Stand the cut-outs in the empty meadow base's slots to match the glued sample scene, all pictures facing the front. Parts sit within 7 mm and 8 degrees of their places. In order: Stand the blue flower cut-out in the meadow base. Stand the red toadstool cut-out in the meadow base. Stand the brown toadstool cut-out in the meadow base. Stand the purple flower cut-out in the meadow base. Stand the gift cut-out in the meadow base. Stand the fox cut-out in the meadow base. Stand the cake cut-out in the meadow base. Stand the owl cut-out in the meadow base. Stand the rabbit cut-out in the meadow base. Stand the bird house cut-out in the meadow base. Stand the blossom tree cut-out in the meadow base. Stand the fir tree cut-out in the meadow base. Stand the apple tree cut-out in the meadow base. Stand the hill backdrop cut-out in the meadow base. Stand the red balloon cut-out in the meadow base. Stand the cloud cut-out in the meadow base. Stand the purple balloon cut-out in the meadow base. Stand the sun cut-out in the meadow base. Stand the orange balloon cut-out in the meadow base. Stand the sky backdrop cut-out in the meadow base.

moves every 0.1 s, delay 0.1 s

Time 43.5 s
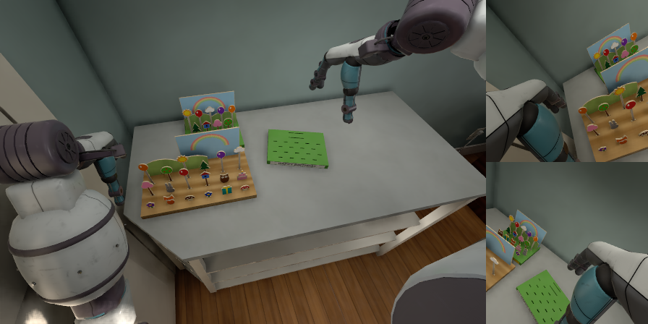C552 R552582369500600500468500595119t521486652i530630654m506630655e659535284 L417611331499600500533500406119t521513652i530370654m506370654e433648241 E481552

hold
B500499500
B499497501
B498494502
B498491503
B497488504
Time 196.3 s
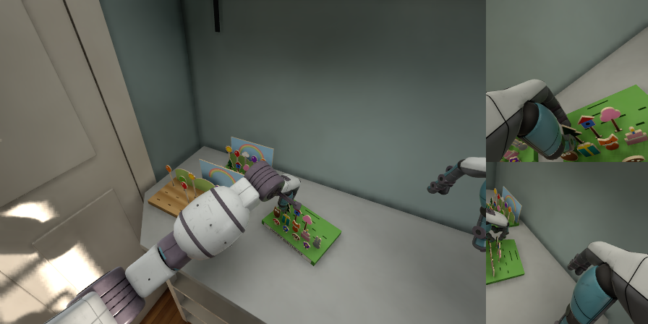C538 R608587325501600500514500599119t521486652i530630654m506630655e665540201 L534647384506599510442512419003t521459653i524425655m509446590e423631299 E507537

L500479500
L499472501
L493463503499499500500
L487458505498498500500e496483517
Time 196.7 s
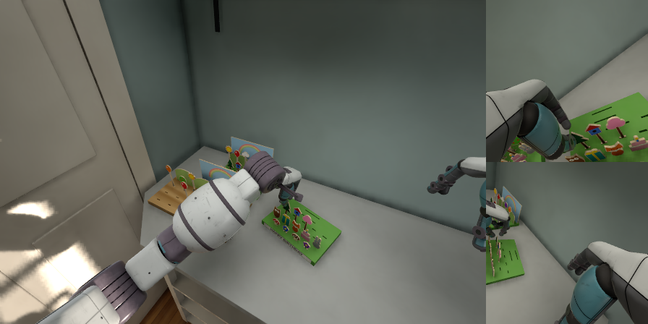C538 R608587325501600500514500599119t521486652i530630654m506630655e665540201 L533638384506599510442512419003t521459653i524425655m509446593e424629302 E507537

L476459509496497499500
L466464512494497499500
L456474516493497499500
L452482518493497498500
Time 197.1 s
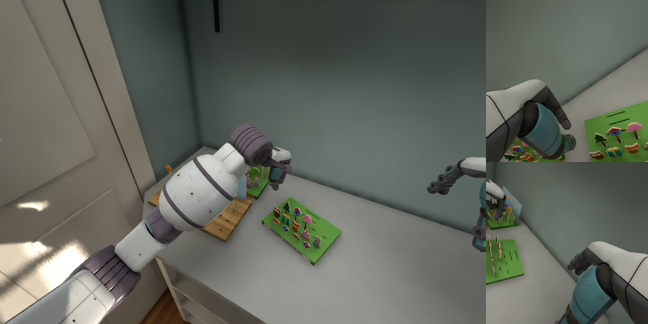C538 R608587325500600500514500599119t521486652i530630654m506630655e665540201 L522622388507600505445508417003t521459653i524425655m509446593e420623308 E507537

L449491519493497498500
L448496518493497498500
L448499518495497499500
L448502518496497499500
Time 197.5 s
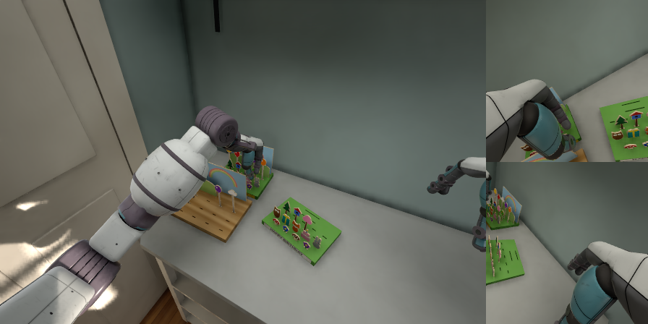C538 R608587325500600500514500599119t521486652i530630654m506630655e665540201 L501618395510599495449501414003t521459653i524425655m509446593e409618308 E507537

L448503517499496500500
L448503517501496500500
L449503516503496501500
L449503516505496502500
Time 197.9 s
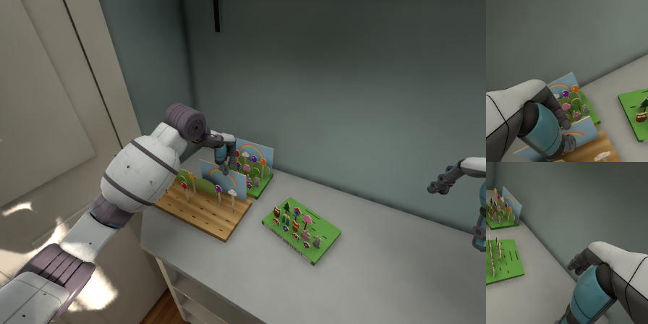C538 R608587325500600500514500599119t521486652i530630654m506630655e665540200 L479619403511599495454501411003t521459653i524425655m509446593e397616305 E507537

L449503516507496502500
L449503516507496502500
L449503516507496503500
L449504516507495503500
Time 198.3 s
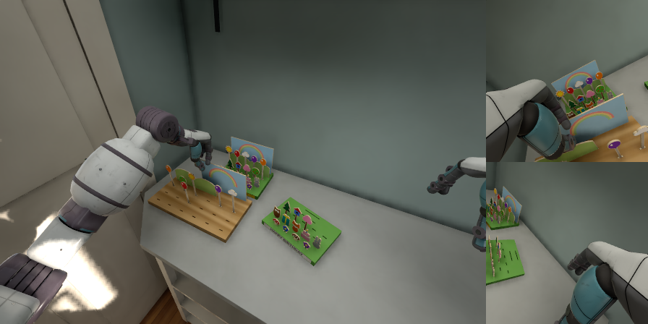C538 R608587325500600500514500599119t521486652i530630654m506630655e665540201 L458620410509600504459508409003t521459653i524425655m509446593e385615299 E507537

L451508515506496502500
L453511515505496502500
L462519512504496501500
L472525509502497501500
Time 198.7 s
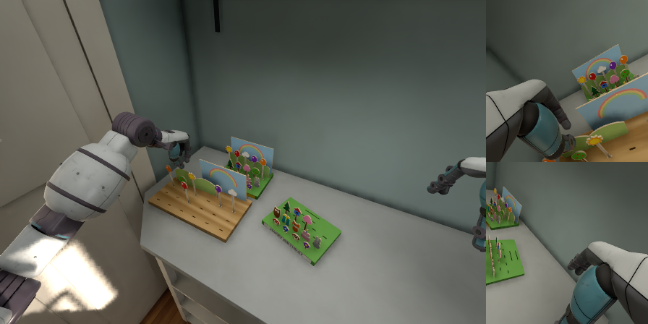C538 R608587325500600500514500599119t521486652i530630654m506630655e665540201 L437623417505599513464514408003t521459653i524425655m509446593e376614293 E507537

L485527504
L493522502501499500500
L499514500501499500500
L500506500
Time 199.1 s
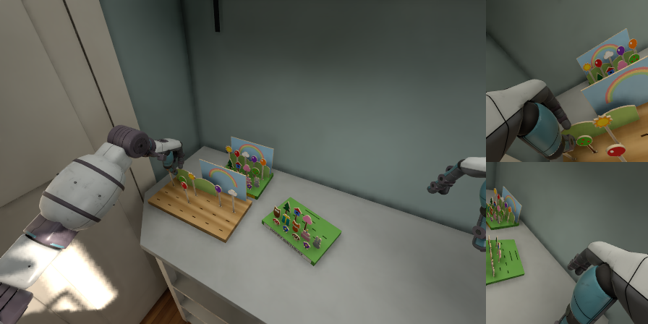C538 R608587325500600500514500599119t521486652i530630654m506630655e665540200 L431634419505599514466515407003t521459653i524425655m509446593e374616288 E507537

hold
hold
L503505499498500501500
L506511499497499502500
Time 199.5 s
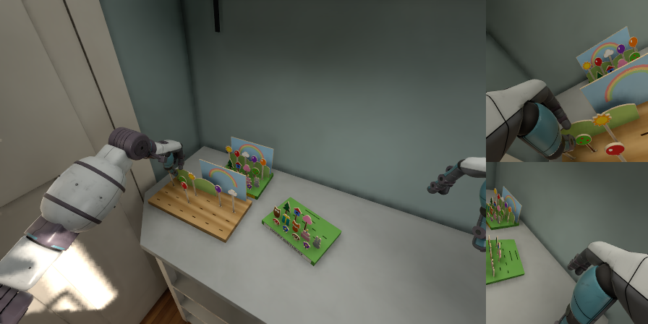C538 R608587325501600500514500599119t521486652i530630654m506630655e665540201 L431634419504599514466515407003t521459653i524425655m509446593e374616288 E507537

L506517499497499502500
L505520499497500501500
L502518500
L500513500
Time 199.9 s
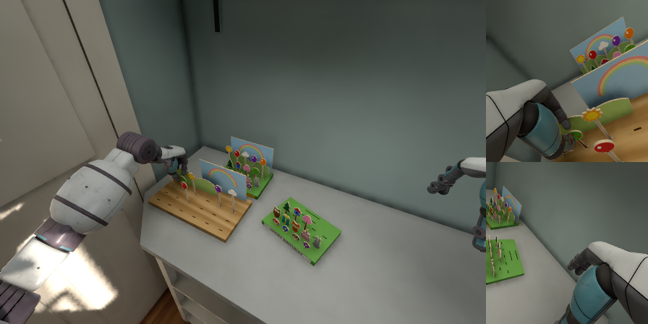C538 R608587325501600500514500599119t521486652i530630654m506630655e665540201 L433641418502599510466510406003t521459653i524425655m509446593e377618289 E507537

L499507500
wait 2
Lt500499500i500501500
Lt500495500i500504500
hold
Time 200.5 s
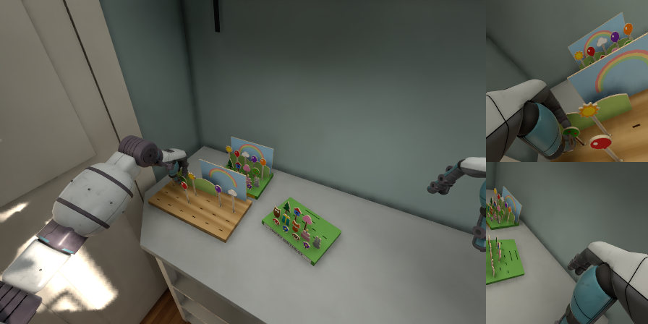C538 R608587325501600500514500599119t521486652i530630654m506630655e665540201 L433644418502599510466510406003t521458653i524425655m509446593e377619288 E507537

Li500504500
Lt500496500i501504500
Lt500496500i501504500
Lt500496500i501504500
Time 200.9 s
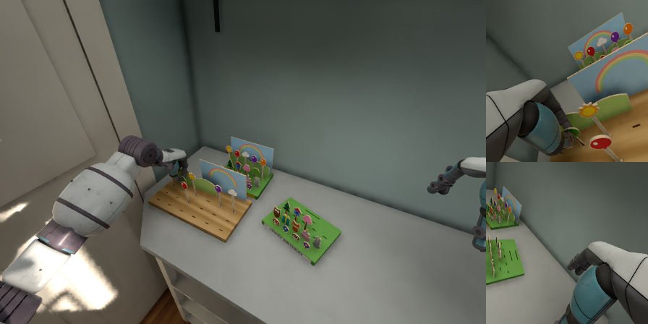C538 R608587325501600500514500599119t521486652i530630654m506630655e665540201 L433644418502599510466510406000t521453653i524430655m509446593e377619288 E507537

Lt500500499i500501500
Lt500496498i500505498m500500499
Lt501491497i501509497m500500496
Lt502488496i502511496
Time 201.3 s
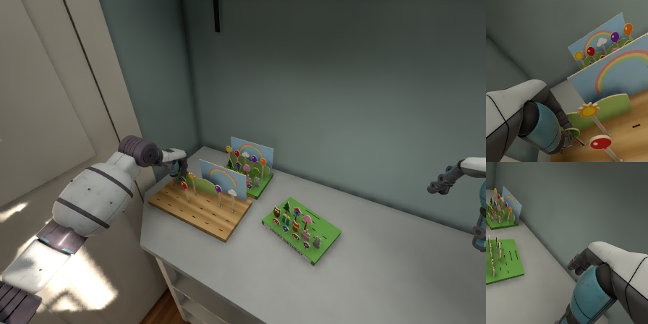C538 R608587325501600500514500599119t521486652i530630654m506630655e665540201 L433644418502599510466510406000t521452653i525432655m509446592e377619288 E507537

Lm500500496
Lt501489496i502511496m500500496
Lm500500496
L500499500m500500496
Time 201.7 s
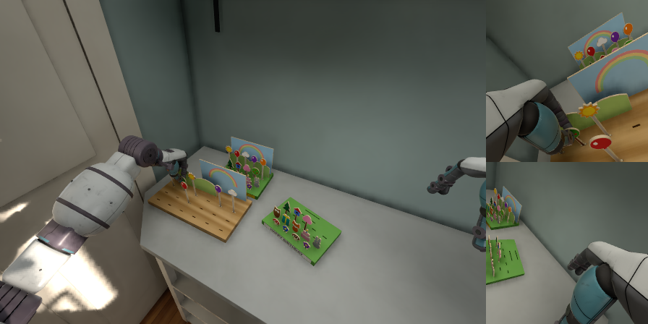C538 R608587325501600500514500599119t521486652i530630654m506630655e665540201 L433644418502599510466510406000t522451652i525433655m509446587e377619288 E507537

L500492500t501489497m500500496
L500483500
L500471500m500500496
L500463500
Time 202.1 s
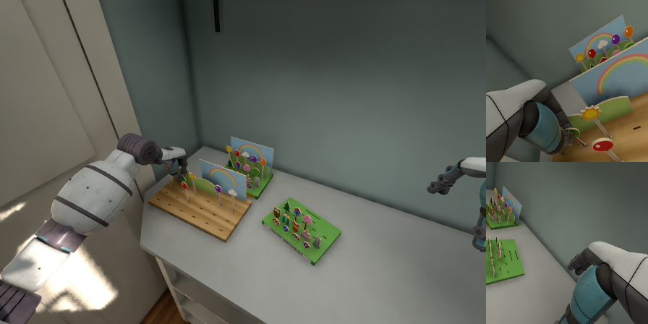C538 R608587325501600500514500599119t521486652i530630654m506630655e665540200 L433640418502599510466510406000t521451653i525433655m509445582e377618289 E507537

L501453500500502500500
L503449499500503500500m500499498e494479516
L512447495500503500500
L522451490500503500500
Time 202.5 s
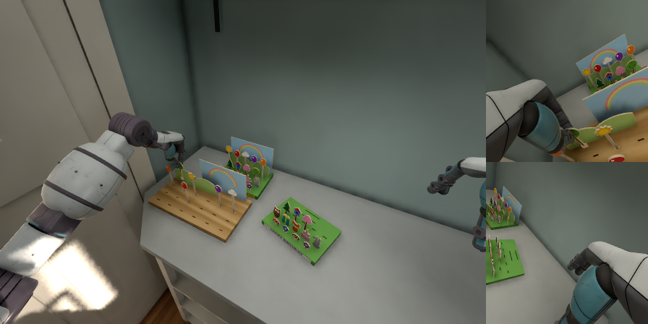C538 R608587325501600500514500599119t521486652i530630654m506630655e665540201 L434622418502599510464510407000t521450653i525433655m509445579e375611294 E507537

L535462484500503500500
L544473480499503500500
L551487477499503499500
L552494477500503499500
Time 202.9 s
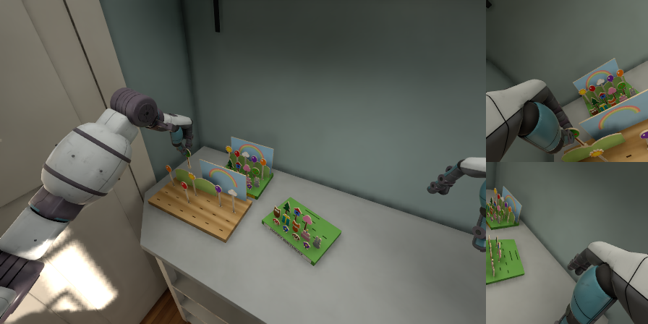C538 R608587325501600500514500599119t521486652i530630654m506630655e665539201 L447606412503599510461510409000t521450653i525433655m509444578e378608300 E507537

L552501476500503500500
L552502476500504500500
L553504475
L553504476500503499500
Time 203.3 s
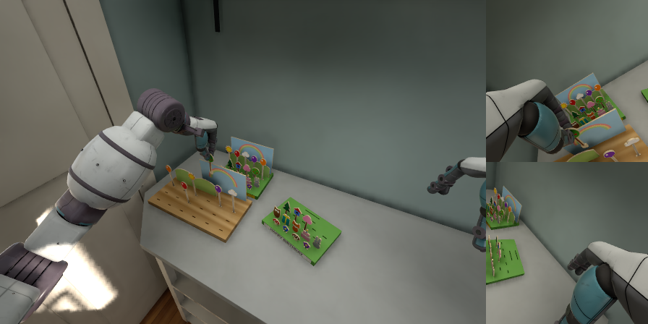C538 R608587325501600500514500599119t521486652i530630654m506630655e665539201 L469605402504599510456511411000t521450653i525433655m509444578e387612303 E507537

L553504476500504499500
L553504476500504500500
L552504475500503500500
L552504475499503499500
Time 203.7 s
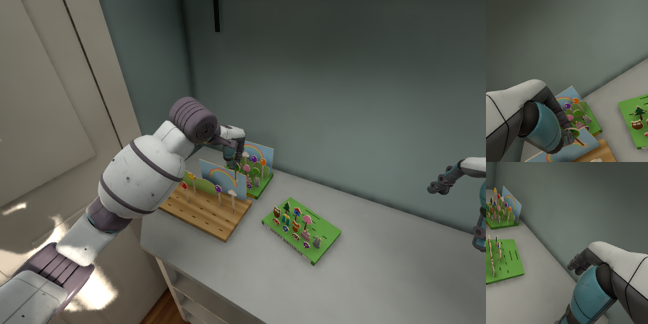C538 R608587325501600500514500599119t521486652i530630654m506630655e665539201 L491607391504599511452511413000t521450653i525433655m509444578e398616305 E507537

L552504476500503499500
L553504476500503500500
L553504476500503500500
L552504476500503500500
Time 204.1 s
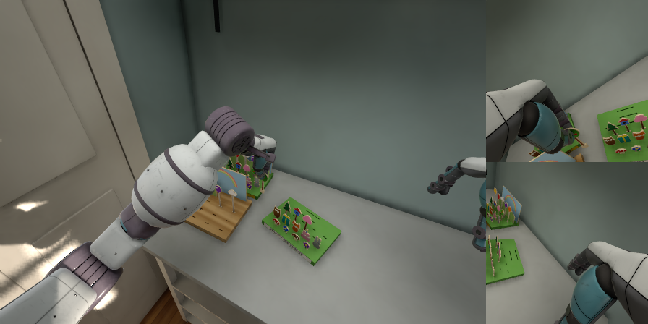C538 R608587325501600500514500599119t521486652i530630654m506630655e665539201 L513609381505599510449511415000t521450653i525433655m509444578e412620308 E507537

L552506476500503500500e534504504
L552508476500503500500e534505503
L550514477501503499500e532508498
L547523477500504499500e522505499
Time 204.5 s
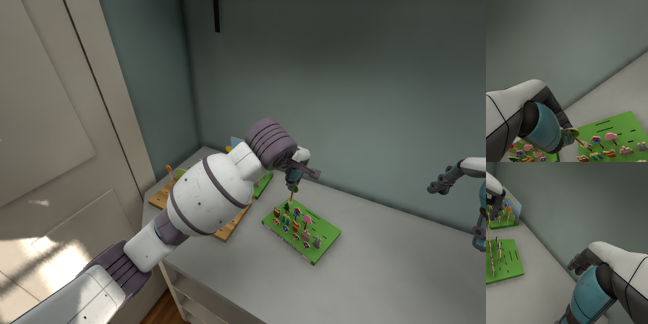C538 R608587325501600500514500599119t521486652i530630654m506630655e665539201 L535611371506599510445511417000t521450653i525433655m509444578e427622310 E507537

L540532481e509500501
L531538486500503499500e505505495
L519541491500503499500e502513488
L510537494e498514486
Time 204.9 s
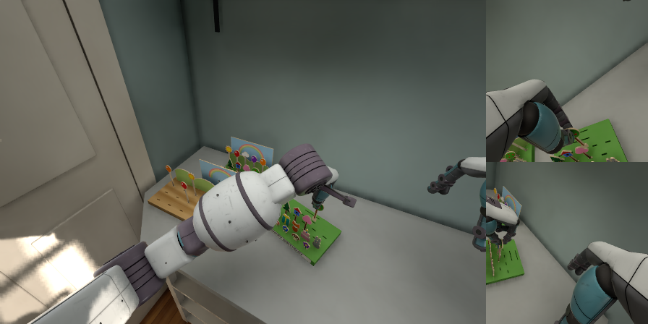C538 R608587325501600500514500599119t521486652i530630654m506630655e665539201 L552623363506599510442512419000t521450653i525433655m509444578e434623309 E507537

L504528498
L501520499t502489496
L500511500500501500500
hold
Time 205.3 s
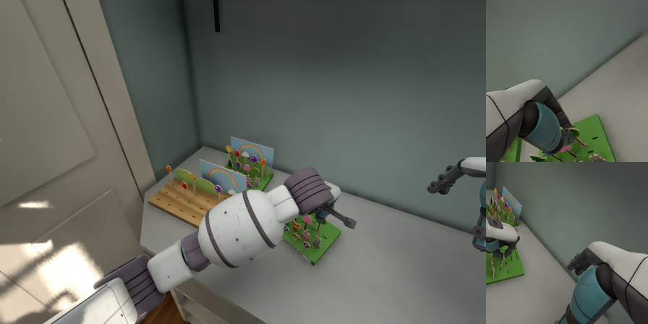C538 R608587325501600500514500599119t521486652i530630654m506630655e665540201 L555636361507599510441512420000t521450653i525433655m509444578e434628304 E507537

hold
hold
L499504500500499500500
L498508500499498501500
L499511500
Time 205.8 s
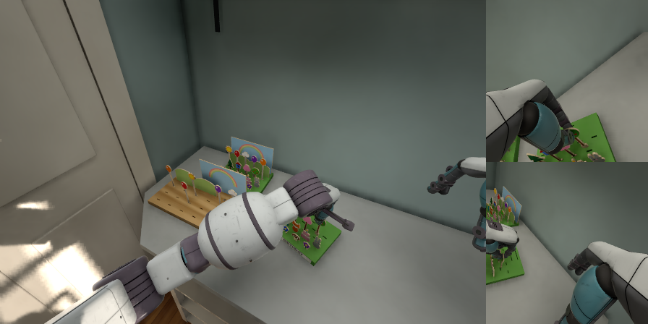C538 R608587325501600500514500599119t521486652i530630654m506630655e665540201 L555637361507599510440512421000t522450653i525433655m509444578e433628304 E507537

L500509500
L500506500
hold
hold
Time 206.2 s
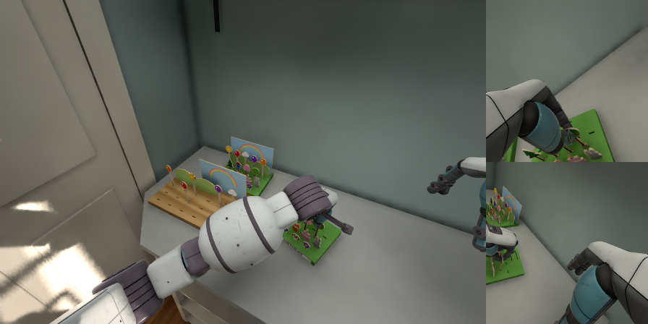C538 R608587325501600500514500599119t521486652i530630654m506630655e665540201 L555641361506599509441511420000t522450653i525433655m509444578e433630303 E507537

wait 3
L500502500
L501503501
L501504500
L501505500
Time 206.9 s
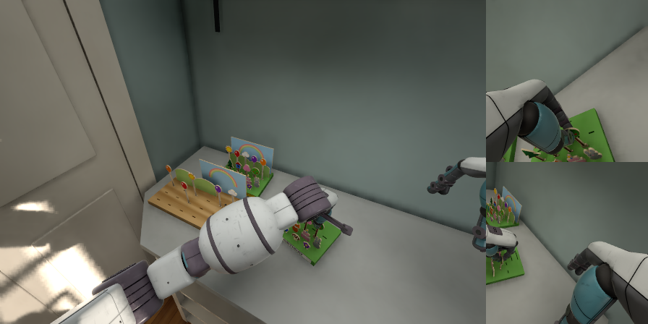C538 R608587325501600500514500599119t521486652i530630654m506630655e665540201 L555642361506599509441511420000t522450653i525433655m509444578e433630302 E507537

L500506500
L500506500
L500505500
L500504499
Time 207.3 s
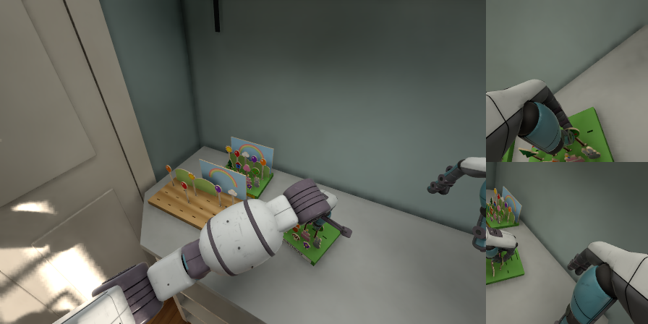C538 R608587325501600500514500599119t521486652i530630654m506630655e665540201 L555644361506599509441511420000t522450653i525433655m509444578e433630302 E507537

L500502500
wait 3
Lt502495498i501505498
Lt500501500i500501500
Li500499500
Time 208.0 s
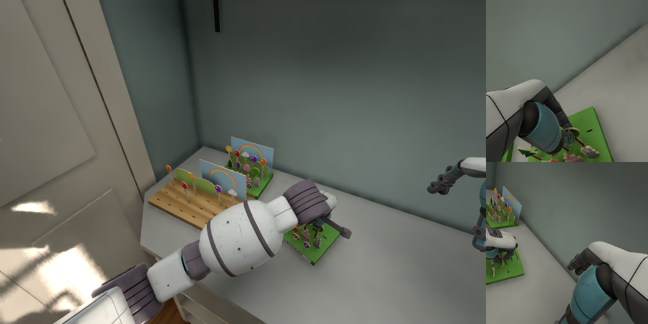C538 R608587325501600500514500599119t521486652i530630654m506630655e665540201 L555645361506599509441511420000t522451653i525432655m509444578e433631301 E507537

hold
Lt500501500i500499500
L500501500i500499500
Lt500505500i499495500
hold
Li499497500m500500502
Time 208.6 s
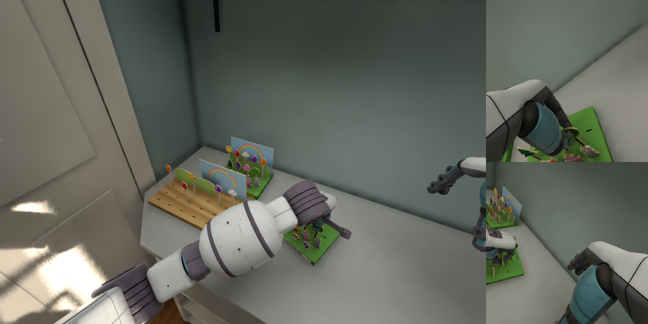C538 R608587325501600500514500599119t521486652i530630654m506630655e665540201 L555645361506599509441511420000t521453653i525430655m509444578e433631301 E507537

Lt500502500i500499500m500501506
Li500499500m500501505
Lt500501500m500501509
Lm500500506
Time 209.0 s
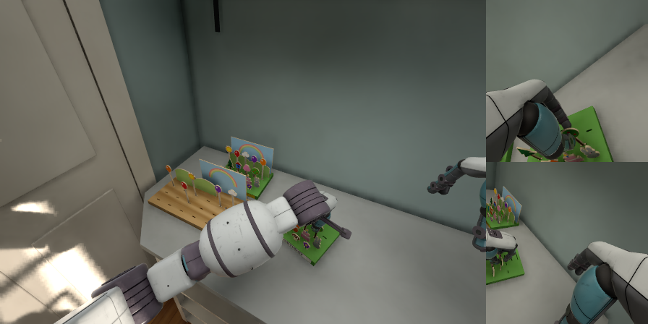C538 R608587325501600500514500599119t521486652i530630654m506630655e665540201 L555645361506599509441511420001t521457653i524426655m509445583e433631301 E507537

Lm500499505
L500496500m500500503
L500490500m500500504
L496483502
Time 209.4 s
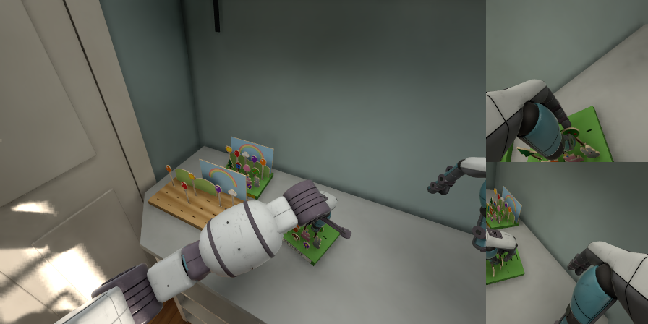C538 R608587325501600500514500599119t521486652i530630654m506630655e665540201 L555644361506599509441511420002t521458653i524426655m509445590e433631301 E507537

L489479506500499500500
L477479513500499501500
L465483520498499502500e477487511
L457486525496499503500e472484512
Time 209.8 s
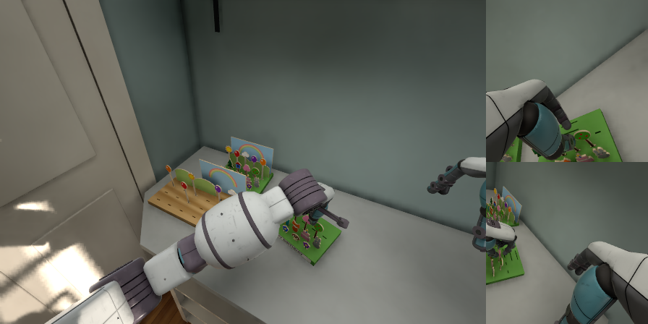C538 R608587325500600500514500599119t521486652i530630654m506630655e665540201 L550637364505599509442511419002t521458653i524426655m509446593e431628304 E507537

L453487528494498504500e472482512
L452486528493498505500
L452487528492499505500
L453486529492499505500
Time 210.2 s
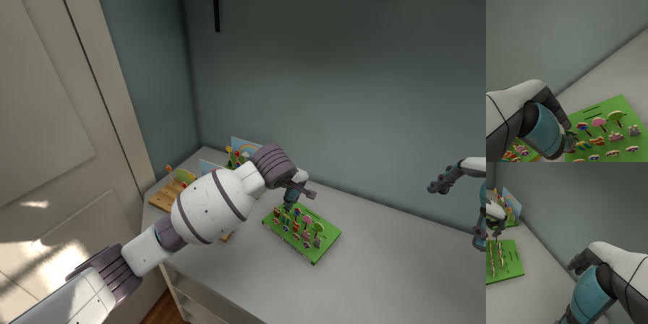C538 R608587325500600500514500599119t521486652i530630654m506630655e665540200 L531631374500600502443502418002t521458653i524426655m509446593e420621309 E507537

L453487529491498506500
L453486529492498506500
L453487528494499504500
L451487528496499503500
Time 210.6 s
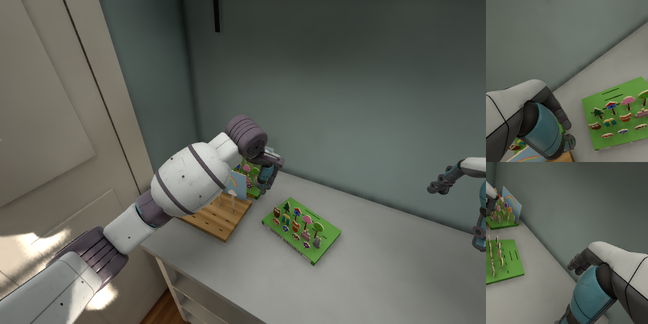C538 R608587325500600500514500599119t521486652i530630654m506630655e665540201 L511625386492599490445488417002t521458653i524426655m509446593e412613314 E507537

L451486527498498502500
L451485527500498500500
L452487526502499499500e471487497
L451487526504499498500e469488494
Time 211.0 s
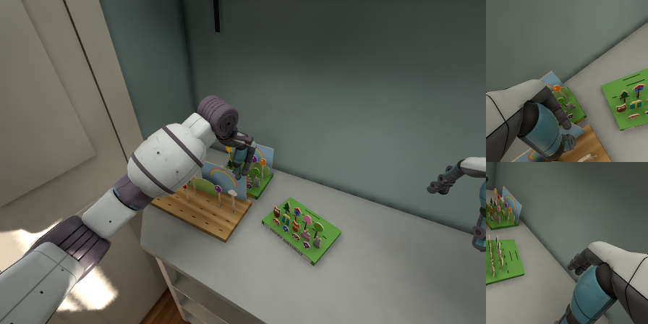C538 R608587325500600500514500599119t521486652i530630654m506630655e665540201 L491619397491599486447484417002t521458653i524426655m509446593e403606316 E507537

L450487526506498497500
L450489526508498495500
L450493526509499495500
L450499525509499495500
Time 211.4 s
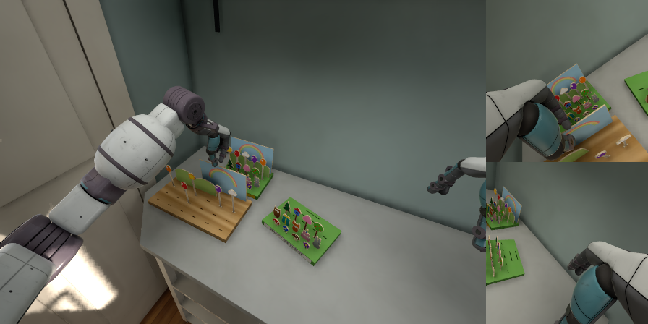C538 R608587325500600500514500599119t521486652i530630654m506630655e665540201 L470614409496600494448493415002t521458653i524426655m509446593e390602312 E507537

L450506525508498495500
L454518523507498496500
L461530521506499497500
L471539515504499498500
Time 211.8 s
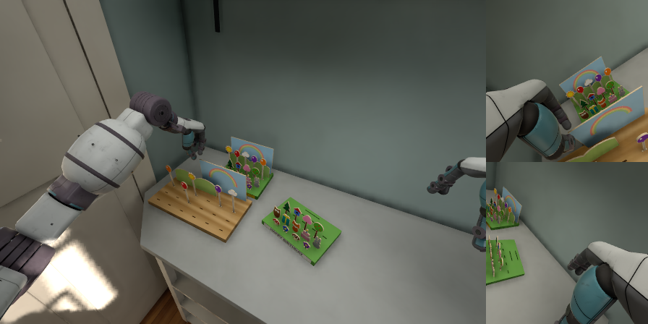C538 R608587325500600500514500599119t521486652i530630654m506630655e665540201 L450616420503600505450506414002t521458653i524426655m509446593e380603305 E507537

L482540509
L492536504501499500500
L498529502
L500519501501499500500
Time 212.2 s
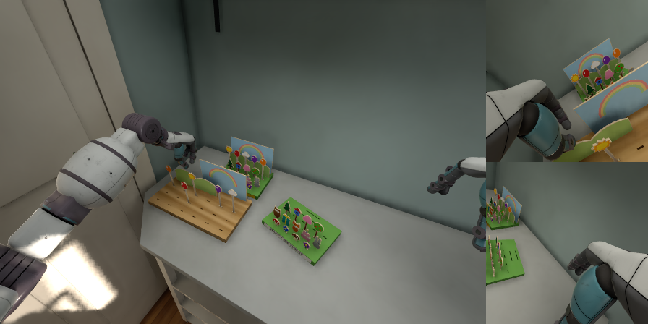C538 R608587325501600500514500599119t521486652i530630654m506630655e665540200 L441632425504600509451510413002t521458653i524426655m509446593e378608299 E507537

hold
hold
L500499500
hold
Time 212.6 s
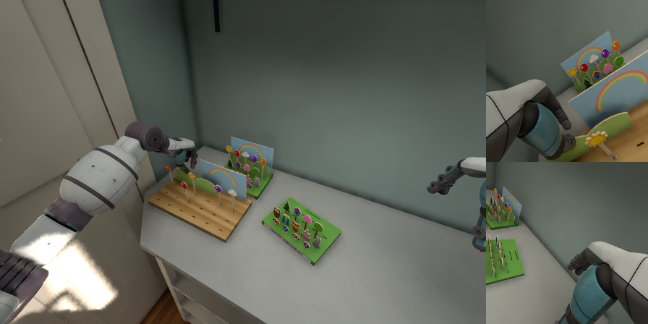C538 R608587325501600500514500599119t521486652i530630654m506630655e665540201 L441636425504599509452510413002t521458653i524426655m509446593e378610298 E507537

L501503499
L503508498
L504514497
L504518498
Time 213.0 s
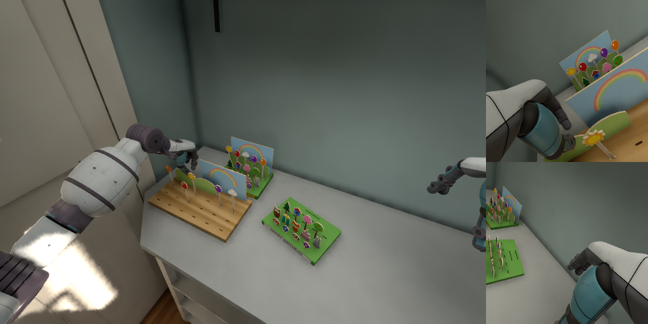C538 R608587325501600500514500599119t521486652i530630654m506630655e665540201 L442639424504599509452510413002t521458653i524426655m509446593e378611298 E507537

L503519499
L502516499
L500510500
L500505500
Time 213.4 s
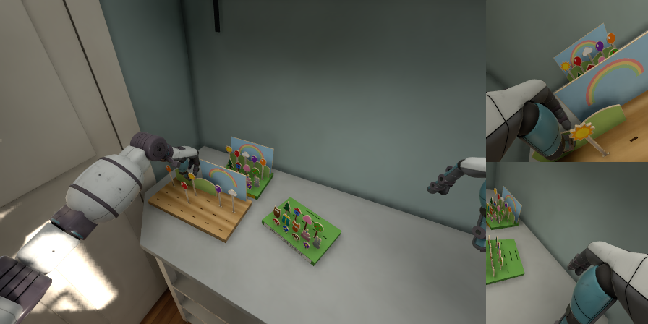C538 R608587325501600500514500599119t521486652i530630654m506630655e665540200 L443646424504599509452510413002t521458653i524426655m509446593e380613296 E507537

hold
hold
hold
Lt500498500i500503500
Lt500497500i500505500
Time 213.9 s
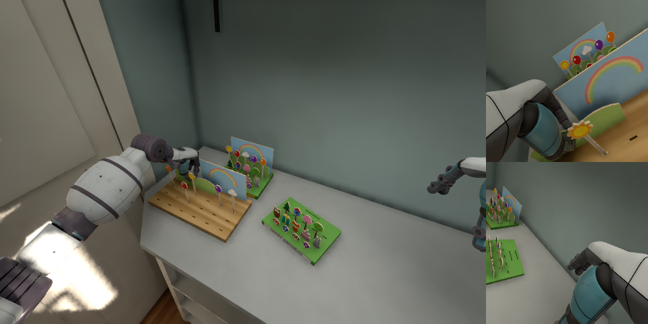C538 R608587325501600500514500599119t521486652i530630654m506630655e665540201 L443646424504599509452510413002t521458653i524426655m509446593e380614296 E507537

hold
Lt500497500i501505500
Lt500497500i501505500
Li501505500
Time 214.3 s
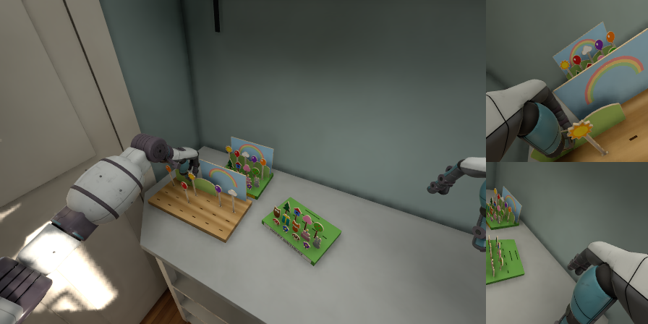C538 R608587325501600500514500599119t521486652i530630654m506630655e665540201 L443646424504599509452510413000t521454653i525431655m509446593e380614296 E507537

Lt500497501
Lt501496499i501505498m500500499
Lt501490496i502511495m500500496
Lt502485494i503516493
